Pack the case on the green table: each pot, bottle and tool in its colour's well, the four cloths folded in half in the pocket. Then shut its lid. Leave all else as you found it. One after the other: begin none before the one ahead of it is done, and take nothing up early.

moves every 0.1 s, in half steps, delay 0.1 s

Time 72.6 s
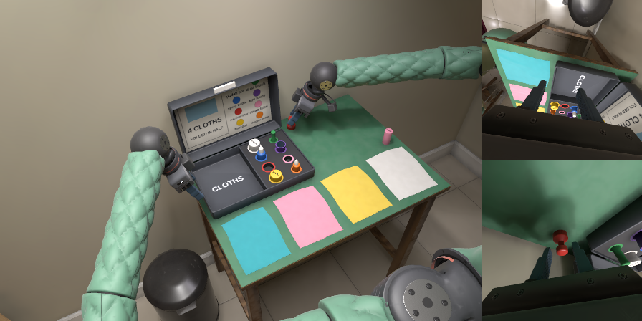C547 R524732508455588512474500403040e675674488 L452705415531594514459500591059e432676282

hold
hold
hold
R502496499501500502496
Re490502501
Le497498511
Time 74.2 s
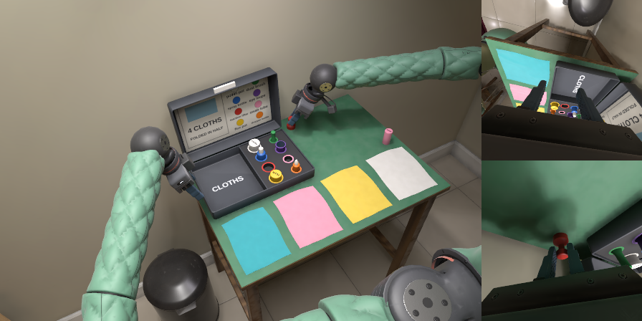C547 R524734508455588512474500403022e675674488 L452705415531594514459500591059e432676282

hold
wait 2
R501492498
R501484498
R501468498
R504456499
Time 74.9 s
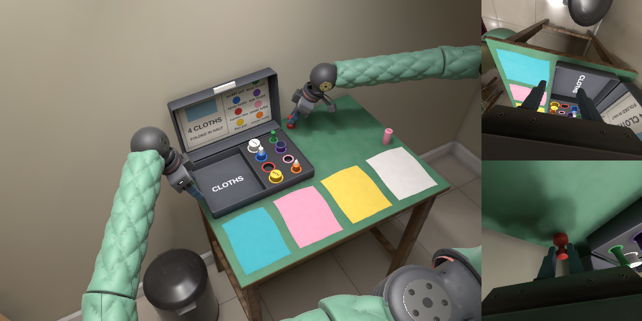C547 R524732508455588512474500403021e675673488 L452705415531594514459500591059e432676282

R504440499
R503430497e491474498
R505420490500502500500e495464497
R511424482500504500500e497462497
R523444464500514500500e512468497
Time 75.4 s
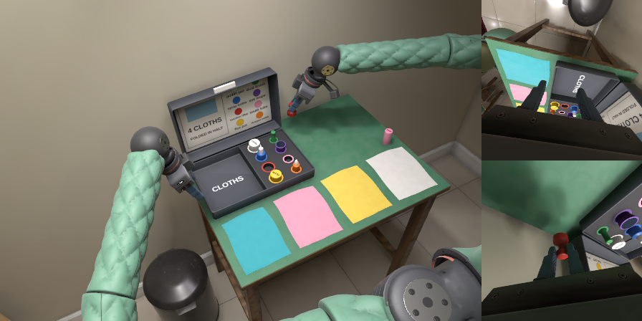C547 R525715507455588513473500404021e676666488 L452705415531594514459500591059e432676282

R532468447498524501500e518474497
R527488436498530501500e505474496
R513496432500530500500
R490496430500532500500
R470498432500530500500
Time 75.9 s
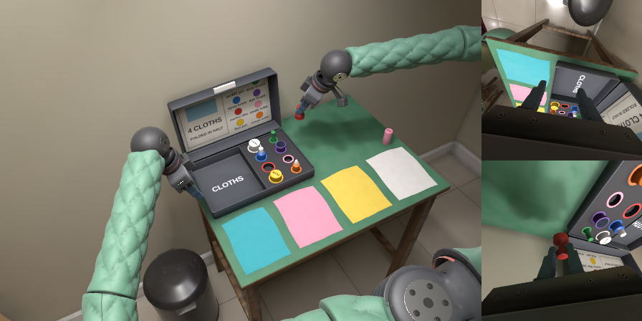C547 R530710493459588523452500412021e679656486 L452705415531594514459500591059e432676282

R458498433500530500500
R452498435500530500500
R452496437500532500500e409484489
R452496435500532500500e404480484
R451494433500530500500e403482481
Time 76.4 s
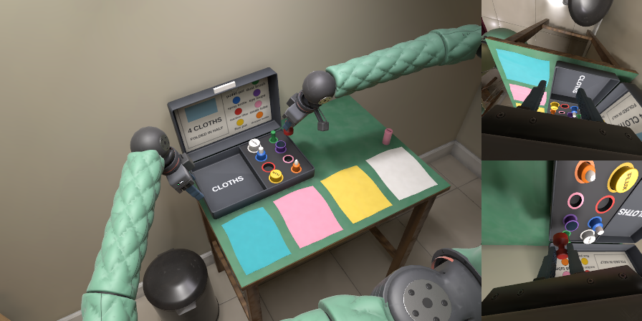C547 R518710476467588533429500430021e662651484 L452705415531594514459500591059e432676283

R452496437500530500500
R454498436500530500500
R454500436500530500500
R461510447500526500500
R471522457501520502500
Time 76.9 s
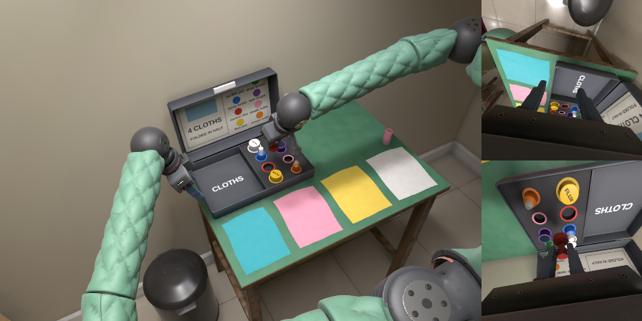C547 R505710459478588541412500452021e639647478 L452705415531594514459500591059e432676283

R484536475501512502500e453522489
R494546487e469524494
R501542496500500500500
R503534497
R502520499
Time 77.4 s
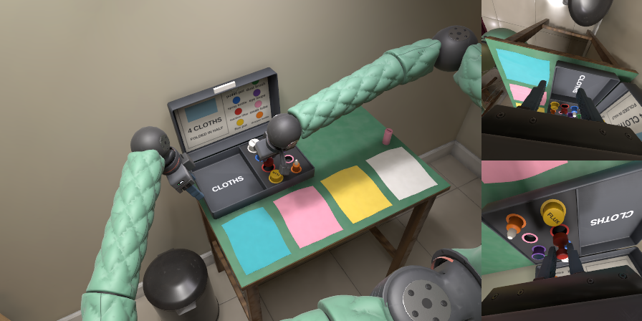C547 R502721454480588543409500458021e629650476 L452705415531594514459500591059e432676283

R502512499
hold
hold
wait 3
R501498498
R501500498
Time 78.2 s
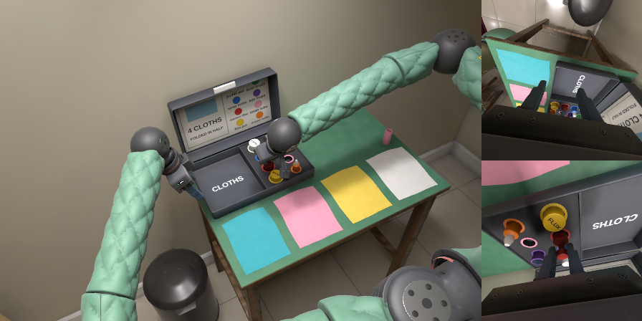C547 R502724454480588543409500458021e629653476 L452705415531594514459500591059e432676283

R501502498
R502504499
R502506499
R502508499
R502508499
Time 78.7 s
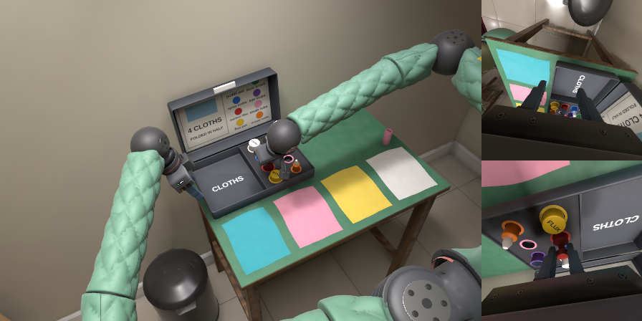C547 R502725454480588543409500458021e629654476 L452705415531594514459500591059e432676283

R502508499
R502508499
R503506497
R504504499
hold
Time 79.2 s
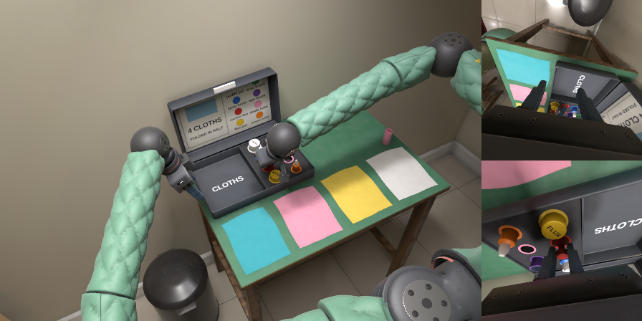C547 R502728454480588543409500458021e628655476 L452705415531594514459500591059e432676283

R502498499
hold
hold
hold
R502496499500500500512
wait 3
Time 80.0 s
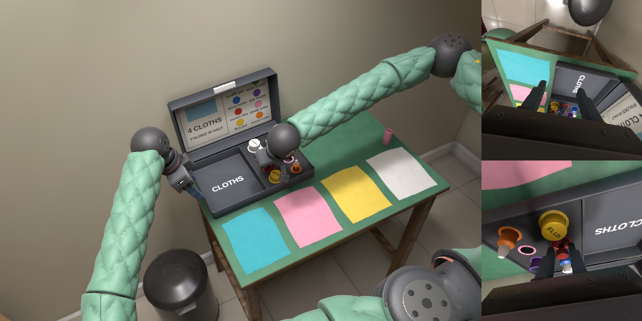C547 R502728454480588542409500458033e628656476 L452705415531594514459500591059e432676283

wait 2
R502490499
R501480498
R503464497e494486495
R506450498e498474494
R520436505
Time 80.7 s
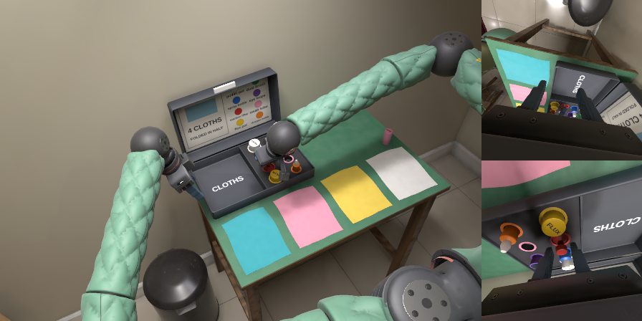C547 R502725454480588543409500458033e629654476 L452705415531594514459500591059e432676283

R538436510498500499500
R563456515495500497500
R581480520493500496503
R588496522491500496500e573508522
R590498522491500496500e577504519
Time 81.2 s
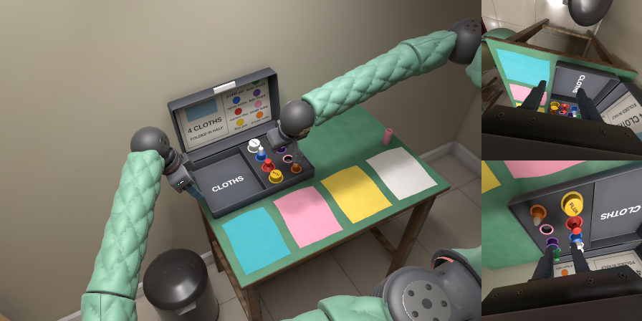C547 R513713457482590540409500458033e641648479 L452705415531594514459500591059e432676283

R590498522491500496500
R590498522493502496500
R590498522493502496500
R587498520493500496500e576512509
R590498522493500496500e583508507
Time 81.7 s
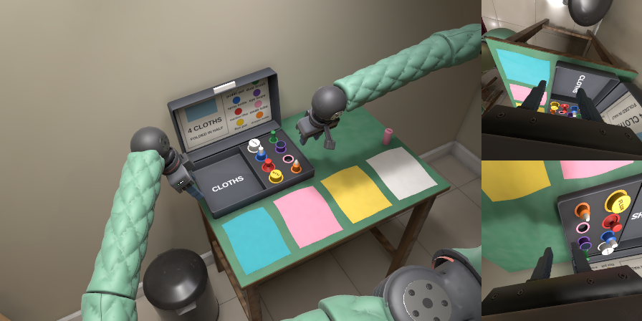C547 R536714464485593533409500458036e664649484 L452705415531594514459500591059e432676283

R587498520491500496503e580510504
R590498522491500496500e582514501
R590498522493500496500e583514499
R588498522493500496500e576512495
R590498522492500494500e579516493
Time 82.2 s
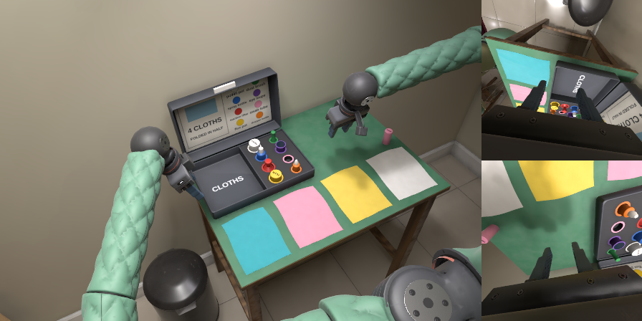C547 R559714470487596526409500458039e688651485 L452705415531594514459500591059e432676283

R590498522493500496500e580514489
R590498522491500496500e582514487
R588498522491500496503e577514484
R588498522493500496500e576514482
R590500522493500496500e575514478
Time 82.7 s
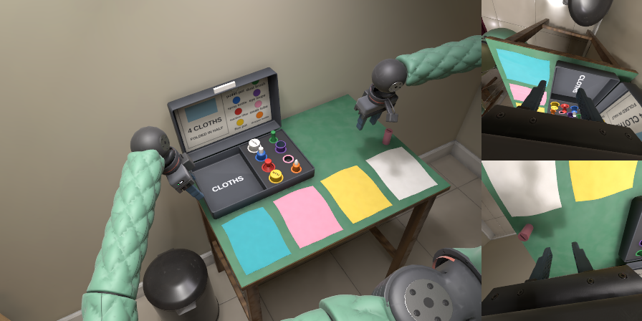C547 R582714477491598519409500458042e712653482 L452705415531594514459500591059e432676282

R585502519493500496500
R567518516493502496500
R547532511
R524538505
R509536502
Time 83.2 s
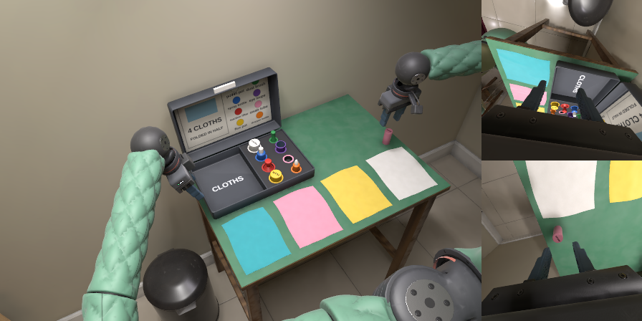C547 R600718482494599513409500459042e730658476 L452705415531594514459500591059e432676282

R502526499
R501516498
hold
hold
hold
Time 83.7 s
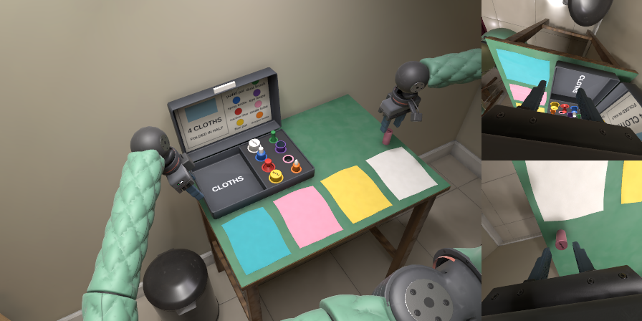C547 R601724482494599513409500459042e731661477 L452705415531594514459500591059e432676282

R502502499
R502510499
R503522497e493508504
R503530497
R503530497
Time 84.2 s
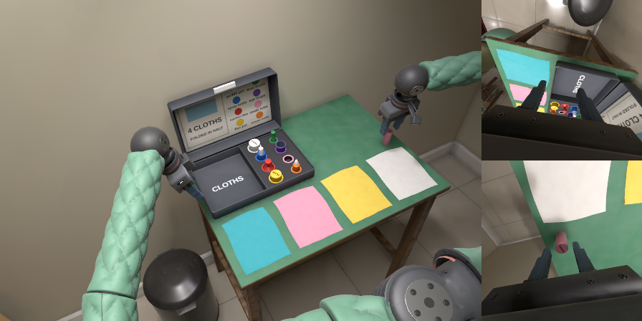C547 R602728482494599513409500459042e731662477 L452705415531594514459500591059e432676282

R503526495
R503518497
R501510498
hold
hold
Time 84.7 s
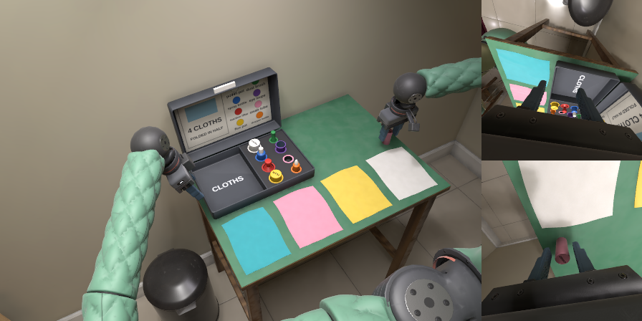C547 R602734481494599513409500459042e730665477 L452705415531594514459500591059e432676282

R502498499
hold
R504498499500500500497
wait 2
R502498499500500500497
hold
R501498498500500500497
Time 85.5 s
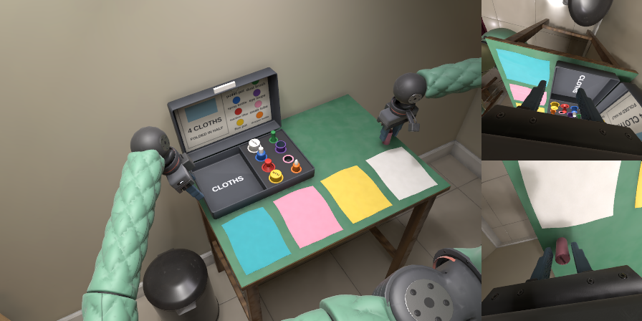C547 R602734481494599513409500459037e730665477 L452705415531594514459500591059e432676282

hold
R502496499500500500497
hold
R502498499500500500497
hold
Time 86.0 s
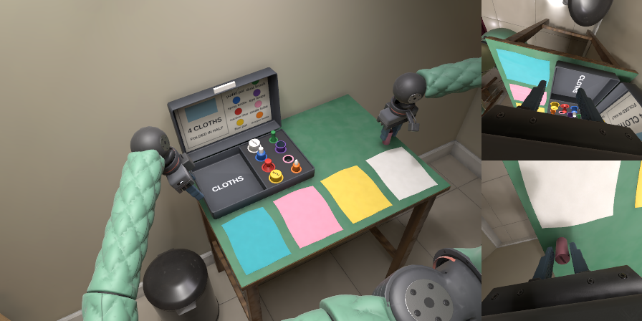C547 R602734482495599513409500459031e730665477 L452705415531594514459500591059e432676282

R501498498501500502497
hold
R502498499500500500497
hold
R502498499500500500497
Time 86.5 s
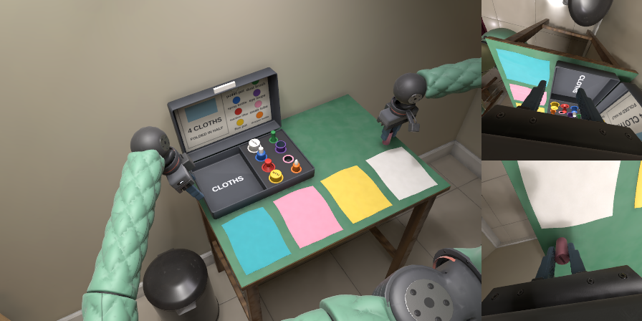C547 R602734481494599513409500459025e730665477 L452705415531594514459500591059e432676282

hold
R503498497500500500497
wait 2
R502498499
R502496499
R502492499
R502484499
